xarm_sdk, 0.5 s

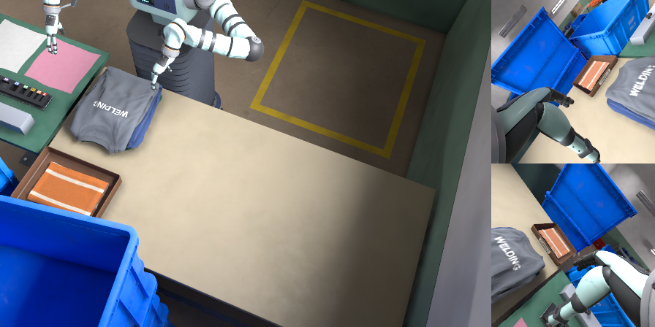R 436 -238 1164, 0 1 -100, 98 20 1, 81, tips 12 -11 103, 18 90 104, 3 89 106. L 439 201 1164, 0 0 -100, -98 22 0, 81, tips 13 11 103, 18 -86 105, 4 -89 105. Base. Camera 1426 851 2671, -45 -13 -88, -37 93 5
right.set_servo_cartesian([435.7, -238.3, 1163.8, 179.7, -0.2, 101.3])
right.set_gripper_position(850)
right.move_thumb(12.3, -10.5, 102.9)
right.move_index(17.8, 89.6, 104.1)
right.move_middle(3.3, 89.5, 105.6)
left.set_servo_cartesian([438.7, 200.9, 1164.1, -180.0, 0.1, -102.7])
left.set_gripper_position(850)
left.move_thumb(12.5, 10.6, 103.2)
left.move_index(17.6, -85.6, 105.4)
left.move_middle(3.6, -89.3, 105.4)
base.move(0.0, 0.0, 0.0)

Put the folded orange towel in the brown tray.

finish()
